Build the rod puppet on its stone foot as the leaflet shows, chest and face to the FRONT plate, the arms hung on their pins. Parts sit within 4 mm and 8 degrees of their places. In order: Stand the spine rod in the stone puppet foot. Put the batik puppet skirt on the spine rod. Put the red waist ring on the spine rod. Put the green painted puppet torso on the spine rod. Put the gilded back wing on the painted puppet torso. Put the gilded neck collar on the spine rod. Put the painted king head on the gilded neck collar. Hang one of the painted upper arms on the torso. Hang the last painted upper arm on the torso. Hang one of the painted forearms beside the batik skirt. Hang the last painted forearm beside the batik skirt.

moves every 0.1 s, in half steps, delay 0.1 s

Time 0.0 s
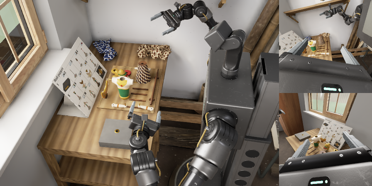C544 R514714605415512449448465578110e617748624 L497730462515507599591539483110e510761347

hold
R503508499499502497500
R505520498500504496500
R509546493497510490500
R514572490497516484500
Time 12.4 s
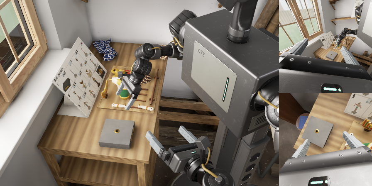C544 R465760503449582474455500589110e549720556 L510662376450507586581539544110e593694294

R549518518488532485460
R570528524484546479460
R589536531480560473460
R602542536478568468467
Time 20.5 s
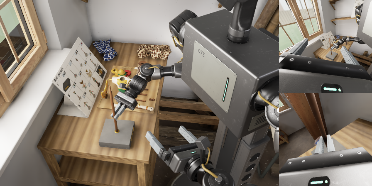C544 R455765480442534426422500562011e556734532 L510662376450507586581539544110e593694294

R502526501
R502520501
R500512500
R500506500
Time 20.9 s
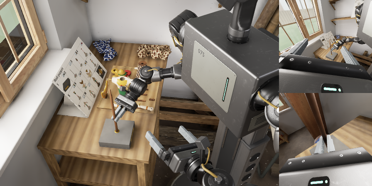C544 R455770480442534426422501562011e556735531 L510662376450507586581539544110e593694294

hold
hold
R500502500500500500523
hold
hold
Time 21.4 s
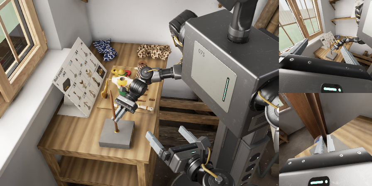C544 R455770480442534426422501562011e556735531 L510662376450507586581539544110e593694294

hold
hold
hold
R505496508
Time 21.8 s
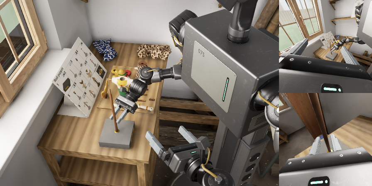C544 R455771480442534426422501562034e556735531 L510662376450507586581539544110e593694294

R518490521
R526484533e526486516
R531482537
R525486531
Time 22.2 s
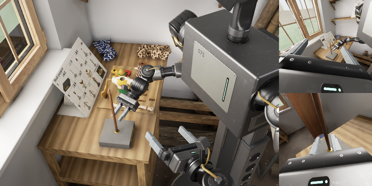C544 R458769483442534426422501562034e559733533 L510662376450507586581539544110e593694294

hold
hold
R498498499
hold
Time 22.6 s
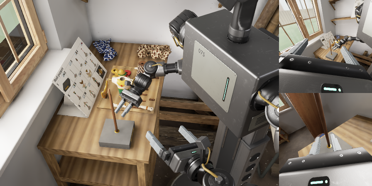C544 R461767487442534426422500562034e561731535 L510662376450507586581539544110e593694294

R500498500500500500540
R500490500500502500540
R501476503501506498540
R504456512503512497538
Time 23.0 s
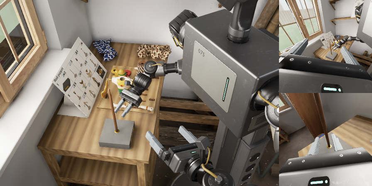C544 R461766487442534426422501562047e562731535 L510662376450507586581539544110e593694294

R507442526503516497500
R519440547501518496500
R529446571502522494500e556470515
R540456594502524494500e566460518
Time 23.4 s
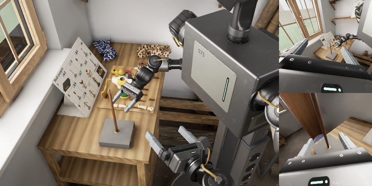C544 R462756492436537433428501569085e568728536 L510662375450507586581539544110e593694294

R544466606502524494500e568454519
R546474611502522494500
R546474611504522495500
R546474613504522495500
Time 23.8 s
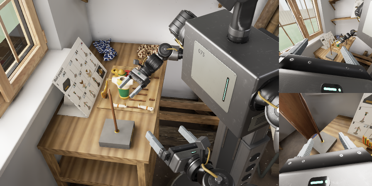C544 R470749512428541444440503580085e582719541 L510662376450507586581539544110e593694294

R546476611502524494500
R547484614502524494500
R548496612504524495500
R547512609504522495500e532472495
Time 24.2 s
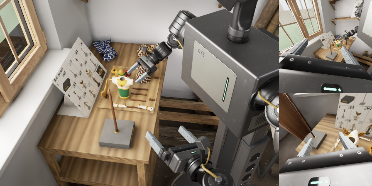C544 R481744537421546459455503589085e595706544 L510662376450507586581539544110e593694294

R547528609502524494500
R545538608502524494500
R547544609505524493500
R547544609505524493500
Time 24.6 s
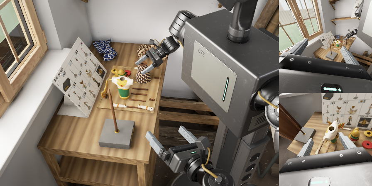C544 R489749556418549471468503595085e598703544 L510662375450507586581539544110e593694294

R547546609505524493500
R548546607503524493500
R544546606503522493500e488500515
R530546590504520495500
